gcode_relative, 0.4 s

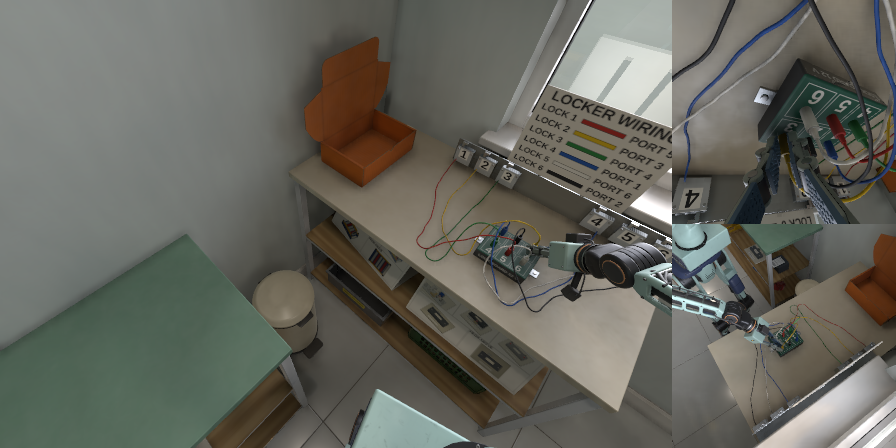R 648 -83 839, 58 26 -78, -41 91 0, 13. Base. Camera -13 171 1536, 55 29 -78, 47 -88 0

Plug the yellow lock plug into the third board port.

G91 G1 X-1.7 Y-1.0 Z2.5 A0.0 B0.0 C0.0 S27.8
